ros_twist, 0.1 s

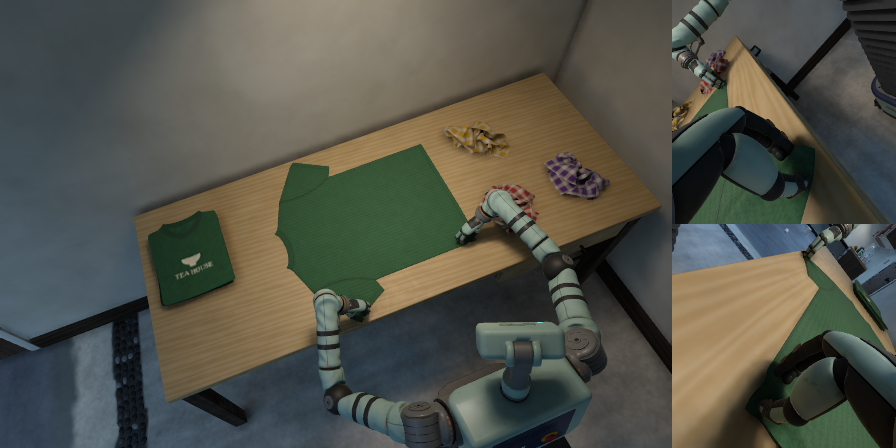R 638 -228 814, 0 0 -100, 1 100 0, 29, tips 12 17 104, 18 58 106, 3 59 105. L 525 250 813, 0 -1 -100, 1 100 -1, 27, tips 13 -19 104, 18 -59 105, 3 -59 105. Base. Camera -22 394 2394, 50 -11 -86, -36 -93 -9

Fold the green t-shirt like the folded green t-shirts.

right_twist: {linear: {x: 0.001, y: 0.009, z: -0.004}, angular: {x: 0.00, y: 0.00, z: 0.00}}
right_gripper: {position: 0.020}
right_thumb: {thumb_x: -0.001, thumb_y: 0.020, thumb_z: 0.001}
right_index: {index_x: 0.000, index_y: -0.014, index_z: 0.001}
right_middle: {middle_x: 0.000, middle_y: -0.013, middle_z: 0.000}
left_twist: {linear: {x: 0.000, y: 0.000, z: 0.000}, angular: {x: 0.00, y: 0.00, z: 0.00}}
left_gripper: {position: 0.019}
left_thumb: {thumb_x: 0.000, thumb_y: -0.010, thumb_z: 0.000}
left_index: {index_x: 0.000, index_y: 0.000, index_z: 0.000}
left_middle: {middle_x: 0.000, middle_y: 0.013, middle_z: 0.000}
cmd_vel: {linear: {x: 0.000, y: 0.000}, angular: {z: 0.00}}
